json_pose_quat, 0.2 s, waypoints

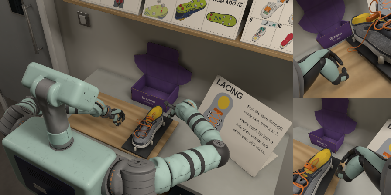R 582 -85 151, -9 54 -84, 99 2 -10, 3, tips 15 28 91, 15 51 92, 5 36 62. L 508 151 39, 1 -34 -94, -100 -2 0, 3, tips 14 -28 90, 15 -51 92, 5 -36 63. Base. Camera -366 -492 1150, 66 37 -65, 49 -87 0
{"right": {"position": [0.582, -0.085, 0.151], "rotation": [0.235, -0.681, -0.673, -0.164], "gripper": 0.003, "thumb": [0.015, 0.028, 0.091], "index": [0.015, 0.051, 0.092], "middle": [0.005, 0.036, 0.062]}, "left": {"position": [0.508, 0.151, 0.039], "rotation": [0.121, 0.704, -0.688, 0.126], "gripper": 0.003, "thumb": [0.014, -0.028, 0.090], "index": [0.015, -0.051, 0.092], "middle": [0.005, -0.036, 0.063]}, "base": [0.000, 0.000, 0.000]}

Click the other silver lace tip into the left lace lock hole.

{"left": {"position": [0.512, 0.149, 0.038], "rotation": [0.123, 0.696, -0.696, 0.125], "thumb": [0.014, -0.029, 0.090]}}
